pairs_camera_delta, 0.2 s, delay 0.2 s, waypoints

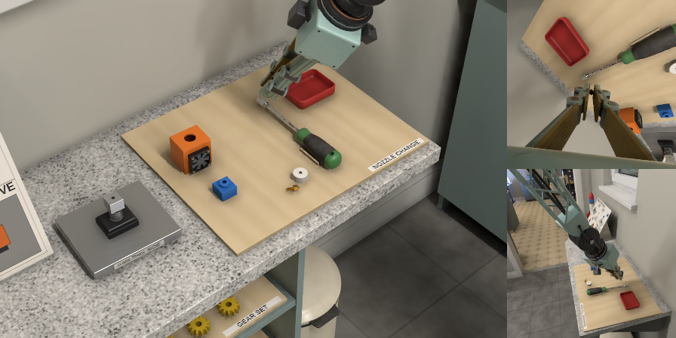R 35 -151 1526, -44 43 79, -13 84 -53, 8. Base. Camera 1053, -1 -72 -70

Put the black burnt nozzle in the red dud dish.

position x=+53 y=-35 z=+45 rotation rx=-5.2 ry=+6.3 rz=+22.0 grip=-8 | base forward=+0 left=+0 turn_left=+0.0
